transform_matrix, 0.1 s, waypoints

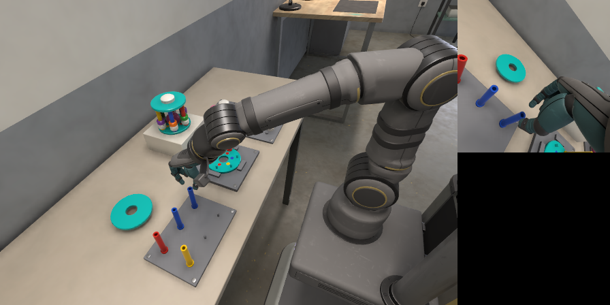R 439 177 103, 0 0 -100, 100 -1 0, 14, tips 13 21 105, 13 58 106, 5 37 63. Base. Camera 163 454 545, 36 -63 -68, -90 -44 -7
matrix: 0.010 1.000 0.001 0.439 1.000 -0.010 0.003 0.177 0.003 0.001 -1.000 0.103; gripper: 0.014; thumb: 0.013 0.021 0.105; index: 0.013 0.058 0.106; middle: 0.005 0.037 0.063
base: 0.000 0.000 0.000

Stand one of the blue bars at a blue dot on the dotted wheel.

matrix: 0.010 1.000 0.001 0.439 1.000 -0.010 0.003 0.177 0.003 0.001 -1.000 0.078; gripper: 0.011; thumb: 0.013 0.022 0.105; index: 0.013 0.056 0.106
